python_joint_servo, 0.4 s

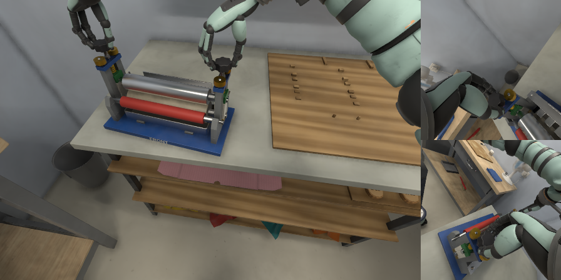R joints 106 38 -46 66 143 -111 -5, 589 -25 198, -1 -2 -100, -10 99 -2, 29, tips 12 18 105, 18 60 106, 4 59 106. L joints 126 49 -92 61 130 -135 152, 670 244 199, -4 -1 -100, -33 -95 2, 29, tips 13 -16 105, 18 -58 106, 3 -58 106. Torso joints 125. Base. Head 0 34. Camera 235 0 400, 62 0 -78, 0 -100 0
right.servo_j([1.843, 0.671, -0.806, 1.147, 2.498, -1.935, -0.079])
right.gripper.move(0.029)
right.move_thumb(0.012, 0.018, 0.105)
right.move_index(0.018, 0.060, 0.106)
right.move_middle(0.004, 0.059, 0.106)
left.servo_j([2.193, 0.852, -1.607, 1.066, 2.270, -2.364, 2.657])
left.gripper.move(0.029)
left.move_thumb(0.013, -0.016, 0.105)
left.move_index(0.018, -0.058, 0.106)
left.move_middle(0.003, -0.058, 0.106)
torso.move(0.125)
base.move(0.000, 0.000, 0.000)
head.move(0.000, 0.601)

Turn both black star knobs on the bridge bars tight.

right.servo_j([1.830, 0.775, -0.860, 1.370, 2.250, -1.695, 0.266])
right.gripper.move(0.013)
right.move_thumb(0.014, 0.029, 0.102)
right.move_index(0.017, 0.054, 0.103)
right.move_middle(0.004, 0.058, 0.104)
left.servo_j([2.092, 0.991, -1.409, 1.289, 2.016, -2.178, 2.266])
left.gripper.move(0.014)
left.move_thumb(0.014, -0.028, 0.102)
left.move_index(0.018, -0.056, 0.103)
left.move_middle(0.003, -0.059, 0.104)
